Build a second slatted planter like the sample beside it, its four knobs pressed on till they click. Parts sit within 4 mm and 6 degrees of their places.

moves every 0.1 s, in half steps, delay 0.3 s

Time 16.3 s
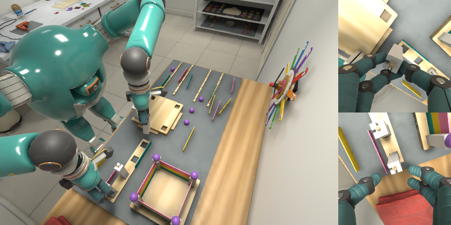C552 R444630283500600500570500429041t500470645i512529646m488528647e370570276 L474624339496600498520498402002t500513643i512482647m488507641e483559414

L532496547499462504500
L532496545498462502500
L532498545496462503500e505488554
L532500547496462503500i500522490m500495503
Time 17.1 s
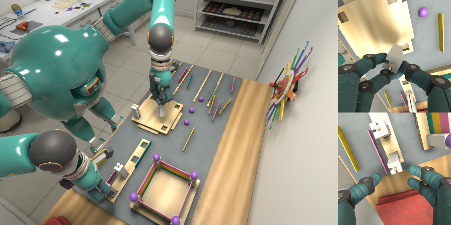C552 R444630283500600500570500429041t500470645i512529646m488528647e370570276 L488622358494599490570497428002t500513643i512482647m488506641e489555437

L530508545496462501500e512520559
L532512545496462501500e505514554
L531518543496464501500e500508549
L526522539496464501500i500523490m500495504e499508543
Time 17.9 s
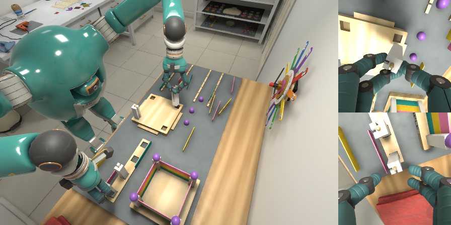C552 R444630283500600500570500429041t500470645i512529646m488528647e370570276 L502628377500598482597495476002t500513643i512482647m488505642e491559460

hold
hold
R500516500t500504500i500496500m500496500 L502502500501494504500
R500530498t500505500m500495500 L504506499502490508500
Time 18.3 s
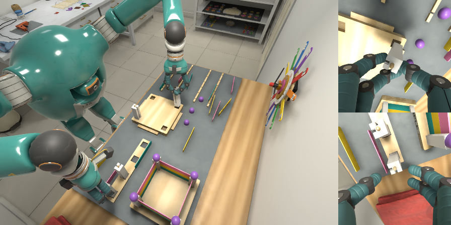C552 R444630283500600500570500429041t500470645i512529646m488528647e370570276 L503631378502598482599495484003t500513643i512482647m488505643e492560462

R500536498t500505500i500495500m500495500 L504508501504494507500
R502532500t500505500i500496500m500495500 L502508502
R500526500t500505500i500496500m500495500 L500508500t500488495i500524489m500496501
R500518500t500505500i500496500m500495500 L498510500
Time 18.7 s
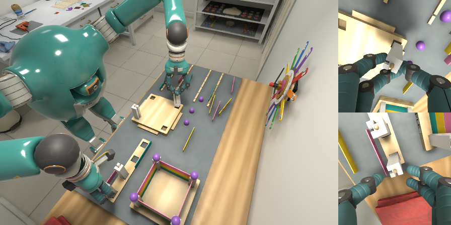C552 R444635283500600500570500429035t500474645i512526646m488525647e370571276 L504632378499598483599499488003t500513643i512482647m488505643e492560461

R500510500t500505500i500496500m500495500 L499506504
Rt500505500i500496500m500495500 L499504506
Rt500505500i500496500m500495500 L500504498507500503500
Rt500505500i500496500m500495500 L503508487515498505500
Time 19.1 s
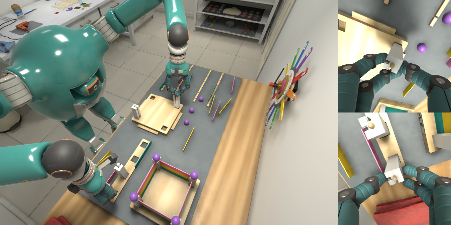C552 R444640283500600500570500429024t500480645i512522646m488520647e370572275 L504634378499599483599499488003t500513644i512482647m488505643e493561461

Rt500502500i500499500m500495500 L508512478522500508500m500495503
Rt500499500i500501500m500495500 L508516478526500509500
Rm500495500 L505516483520500508500
Rm500495500 L502516487513500505500
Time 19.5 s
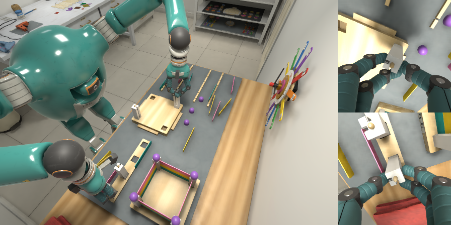C552 R444640283500600500570500429015t500484646i512519647m488514647e370573275 L504635377496599491599503489003t500513644i512482647m488505642e493561457

Rm500495500 L501510496
Rm500495500
Rt500510496i500492498m500494497 L500502502t500486494i500526487m500497502
Rt500504500i500496500m500497500 Lt500483492i500528486m500499501
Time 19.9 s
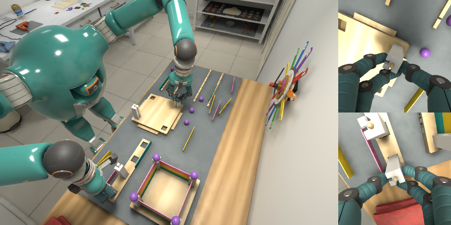C552 R444640283500600500570500429014t500483646i512520647m488509647e370573275 L505639374492600504599509489003t500513644i512482647m488504643e494563444

Rt500501500i500498500m500499500 L500502500t500481491i500530485m500501500
Rt500509496i500490496m500493497
Rt500519490i500482493m500485492 Li500530484
Rt500524487i500479491m500482490 Lm500499500
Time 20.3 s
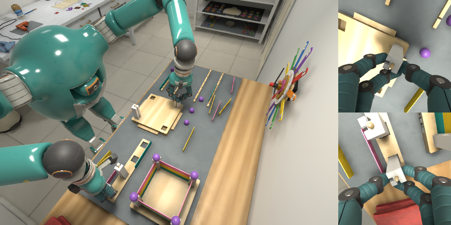C552 R444640283500600500570500429009t500485645i512519647m488504646e370573275 L505639374492600504599509490002t500513644i512482647m488505643e494563443

Rt500520490i500480492m500490495
Rt500515493i500483493m500498499
R500498500i500482493m500500501 Lt500486493i500523489
R500484500 Lt500495498i500508497
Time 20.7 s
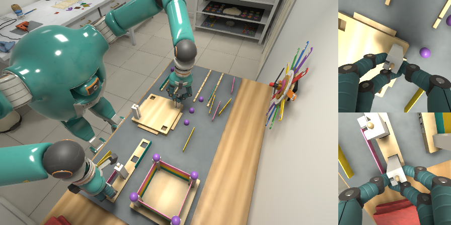C552 R444640283500600500570500429002t500488644i512519646m488495642e370573275 L505639374492600504599509490002t500513644i512482647m488505643e494563443

R500468500 Lt500501500i500499500
R500448500e500480508 Lt500502500i500498500m500498500
R500430500498498502500e500476510 L500500500t500504500i500498500m500496500
R501410504498490502500e505472513 Lt500504500i500497500m500495501
R502398512498480502500e509466516 L502496500t500514501i500489499m500474503
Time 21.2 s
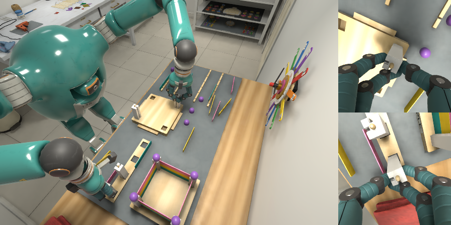C552 R444636283500600500570500429003t500488644i512519647m488496643e370572275 L505639374492600504599509490004t500513644i512481647m488505643e494563443

R506398529498472502500i500480492 L500482500t500514501m500472503
R512406551496468503500 L502464502t500510502i500494500m500474503
R518422570497464505500 L509444506500504500500t500504501i500499500
R522438585497464505500 L523436514500508500500
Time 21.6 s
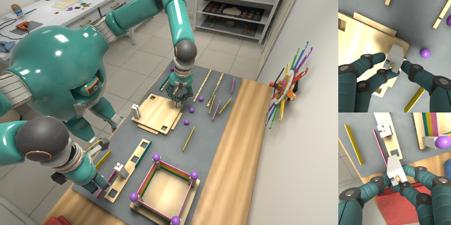C552 R444618284499600500575500434003t500488644i512519647m488496643e371566278 L505638374492600504599509490016t500520644i512476647m488498644e494563443

R524456597496466503500m500501500e548464537 L549456531498512500500e496492521
R527470603496466503500e549464541 L575486548498516500500m500498500
R528482607496464503500 L587512556498518500500m500499500
R528492607496464503500 L587526554498518500500
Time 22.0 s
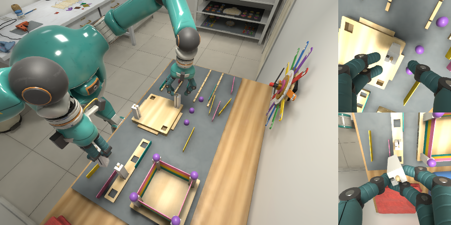C552 R448601298497600497590501456003t500488644i512519647m488496643e379558283 L508628375492600504599509487041t500530646i512470647m488473646e493560445

R526500607496464503500 L587532554500518498500
R526506607496466501500m500501502e558482551 L584536552498518498500t500501500
R528512607498466500500e556484556 L582542551498518500500
R528516607498464500500e559490557 L578548549498518500500
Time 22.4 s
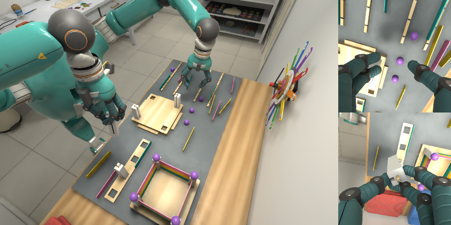C552 R455596320497600493598502481003t500488644i512519647m488497643e391552292 L525628386492600504596509474042t500530646i512470647m488471646e495564450

R526522605496464501500e560496561 L570554543498518498500
R525526603496466501500e558500564 L558554535498516498500
R525532603498466500500e556506566 L535548523500510498500
R527536601498466500500e553510569 L514536509500506498500
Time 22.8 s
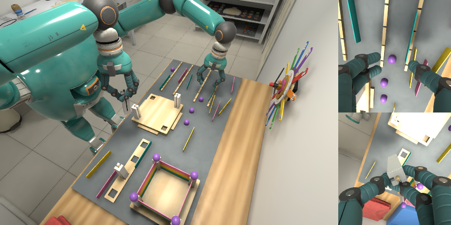C552 R461598343498599490600503507003t500488644i512519647m488496644e404549304 L543637397492600504592509461042t500530646i512470647m488471646e498572451

R524542597496464499500i500479491m500502501e551514571 L504520501
R524548597496464499500e549520572 L500506500
R523556591498464498500e545524568
R522564585498466498500
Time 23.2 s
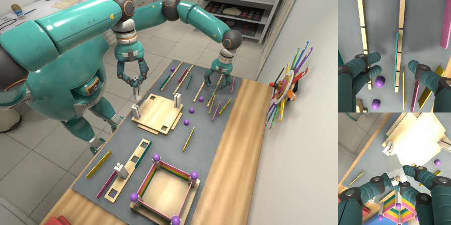C552 R467605366500599487594504533003t500488644i512519647m488496644e416550319 L552647402493600503588508453043t500530646i512470646m488471646e501579450

R519570572498468498500t500516493i500478491m500501501
R514574556498468498500t500515493i500479491m500502501
R508562531498476498500t500517492i500477490m500501501
R502546512500486498500t500515493i500479491m500503501 L500500498
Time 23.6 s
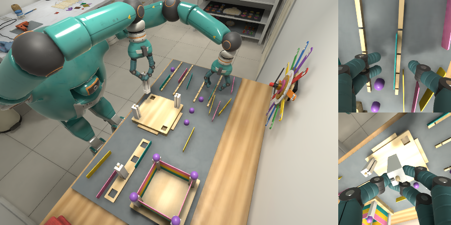C552 R473617386505599484582505556003t500488644i512519646m488497644e427555334 L552648402493600503588507453043t500530646i512470647m488471646e501579450

R500524502
Re498496500
hold
hold
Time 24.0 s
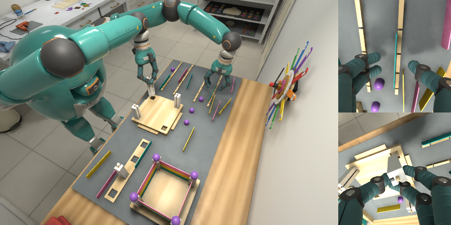C552 R475630394508598484571506570003t500488644i512519646m488497644e432562340 L552648402493600503588507453043t500530646i512470646m488471646e501579450

R498508498502504498500
R497514496502508498500
R497514496502506498500
R500510500i500478490m500503502
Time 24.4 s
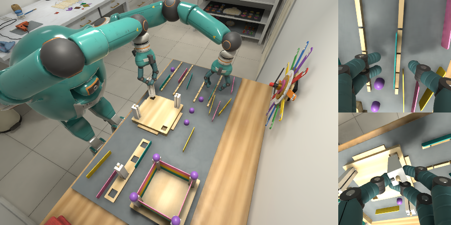C552 R475631394509598484571505570003t500488644i512520646m488497644e432562340 L552648402493600503588507453043t500530646i512470646m488471646e501579450

R499506504
R497504507
R500504500507500503500
R504508489515500505500
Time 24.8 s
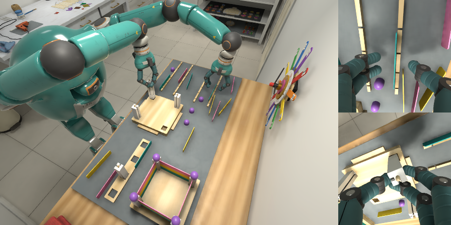C552 R474634393510598485574503568003t500488644i512520646m488497644e432563339 L552648402493600503588507453043t500530646i512470646m488471646e501579450

R506512480524500507500
R508514478526500509500
R507516482520500508500
R504516489513500505500
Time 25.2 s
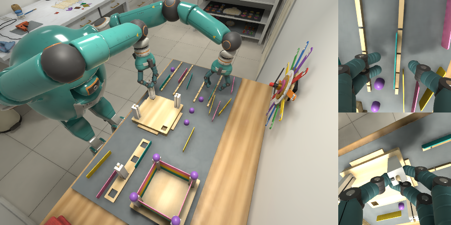C552 R474635393508599490574501568003t500488644i512519646m488498644e432564336 L552648402493600503588507453043t500530646i512470646m488471646e501579450

R501510494
R502504498502500500500
Rt500514493i500477490m500503502
Rt500517492i500476489m500501501
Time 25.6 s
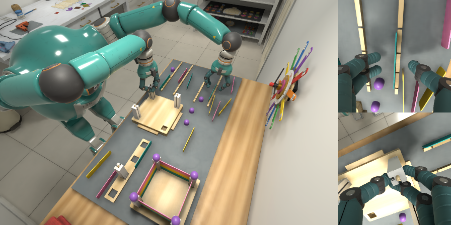C552 R475638390503600505574495567003t500488644i512519646m488498644e432571325 L552648402493600503588507453043t500530646i512470646m488471646e501579450

Rt500514494i500480492m500500501
Rt500505498i500493498m500499500
Rt500499500i500501500m500501500
Rt500498500i500502500m500503500
Rt500497500i500503500m500504500
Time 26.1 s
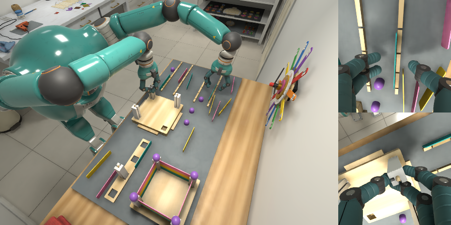C552 R476638389503600506574494567003t500488644i512519646m488498645e432571325 L552648402493600503588507453043t500530646i512470646m488471646e501579450

Rt500496500i500504500m500506500
Rt500486500i500512500m500523501
R500498500t500486501i500512500m500527502
Ri500507500
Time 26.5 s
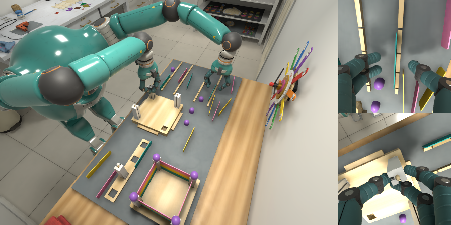C552 R476639389503600506574494567008t500486644i512522646m488500645e432571325 L552648402493600503588507453043t500530646i512470646m488471646e501579450

Ri500501500m500513501
R500500500t500498500i500496500
hold
Rt500499500
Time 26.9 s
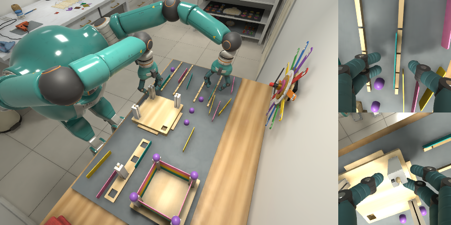C552 R476639389503600506574494567039t500472645i512533647m488523646e432571325 L552648402493600503588507453043t500530646i512470646m488471646e501579450

hold
hold
hold
R500496500
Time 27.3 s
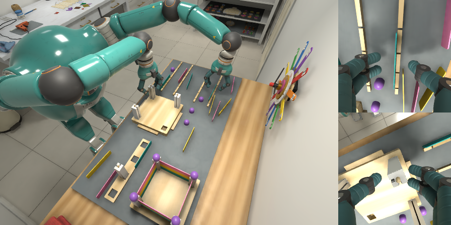C552 R476639389503600506574494567041t500470645i512529647m488528647e432571325 L552648402493600503588507453043t500530646i512470646m488471646e501579450

R500482500
R500464500
R499446494500494500500e488472500
R495436485500484500500e482468491
R492442463498476500500
R488458443498468502500
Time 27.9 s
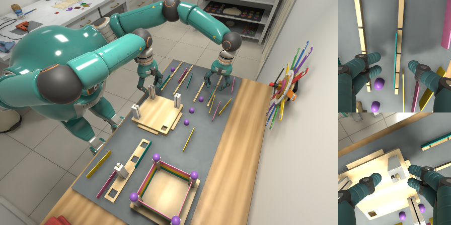C552 R476635389503600506574494567041t500470645i512529647m488528647e432569325 L552648402493600503588507453043t500530646i512470646m488471646e501579450

R486474431498464502500
R485482428498462500500
R485488426498464500500e470504445
R483490426498464500500e469504447
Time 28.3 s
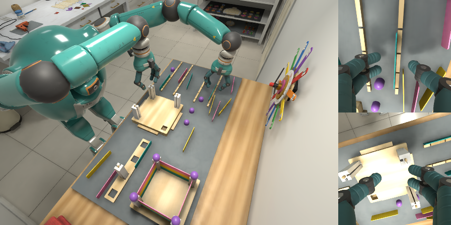C552 R474623382502600505561495579041t500470645i512529647m488528647e427565320 L552648402493600503588507453043t500530646i512470647m488471646e501579450

R483492426498464500500e467508448
R485494426498464500500e468510452
R485496426498464500500
R485496426498462500500
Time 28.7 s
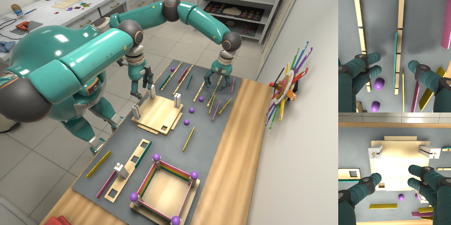C552 R470620366501600505537495593041t500470645i512529647m488528647e421566307 L552648402493600503588507453043t500530646i512470646m488471646e501579450

R483498426498462500500
R483500426498464500500
R485502426498464500500e462510463
R485504426498464500500e460512463
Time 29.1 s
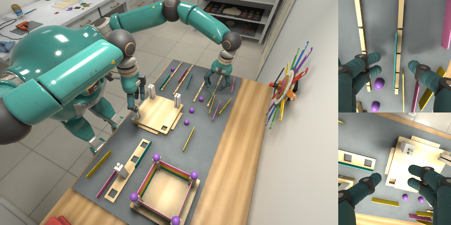C552 R466619350500600504510496599041t500470645i512529647m488528647e413569297 L552648402493600503588507453043t500530646i512470646m488471646e501579450

R485504426498462498500e460514465
R485508426498462498500e459514468
R485508428498464500500
R483510428498464500500
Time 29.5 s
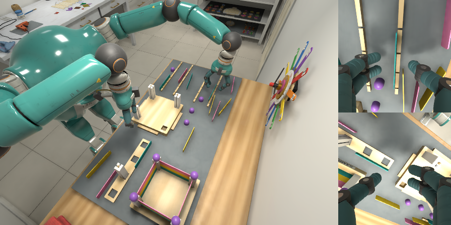C552 R462619334499600503483497599041t500470645i512529647m488528647e404572288 L552648402493600503588507453043t500530646i512470647m488471646e501579450

R483512426498464498500
R485518426498464498500
R486524431500462498500
R488530439500464498500e463516481
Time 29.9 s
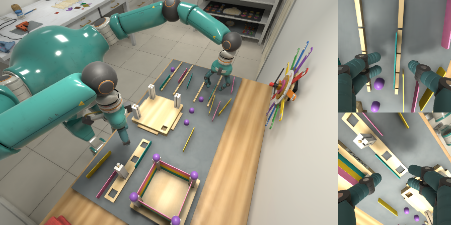C552 R459621318499600501457498590041t500470645i512529647m488528647e395576281 L552648402493600503588507453043t500530646i512470646m488471646e501579450

R492534461498476500500e475508489
R496532482498486500500e491510494
R499520496
hold
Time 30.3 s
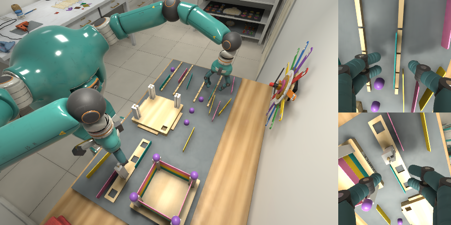C552 R455626303500600501434500575041t500470645i512529647m488528647e386580276 L552648402493600503588507453043t500530646i512470647m488471646e501579450

hold
R500500500
R500502500t500504500i500496500m500496500
R500516500i500495500m500495500
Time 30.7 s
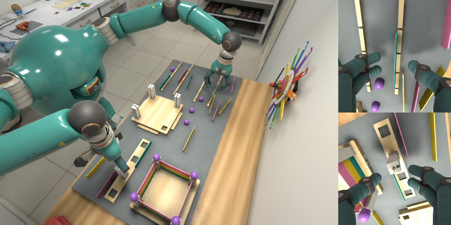C552 R454630300500600500430500571041t500470645i512529647m488528647e385581275 L552648402493600503588507453043t500530646i512470646m488471646e501579450

R500530498t500505500i500495500m500495500
R500536498t500504500i500495500m500495500
R500534500t500504500i500495500m500495500
R502526502t500504500i500495500m500495500
R500518502t500504500i500495500m500495500
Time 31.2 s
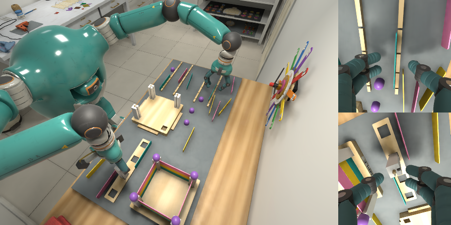C552 R454635300500600500430500571032t500475645i512525647m488524647e385583275 L552648402493600503588507453043t500530646i512470647m488471646e501579450

R500510500t500504500i500495500m500495500
Rt500504500i500495500m500495500
Rt500504500i500495500m500495500
Rt500502500i500495500m500495500
